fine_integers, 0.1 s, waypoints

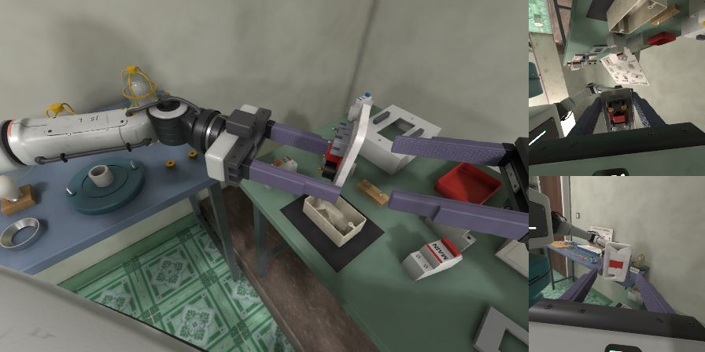R 403 -58 232, 0 99 -12, 100 0 0, 90. L 399 19 206, 0 -100 -7, 100 0 0, 71. Base. Head 21 48. Camera 144 28 458, 63 24 -74, 35 -94 0
40314,-5760,23195,-13001,-12986,-11532,9003,39916,1900,20566,12573,12625,-11782,7070,0,0,0,3594,8385

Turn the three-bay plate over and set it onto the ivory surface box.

39957,-4559,23914,-12129,-12135,-12092,9003,40113,916,20776,12011,12099,-12066,6280,-10,4,-4,3590,8385
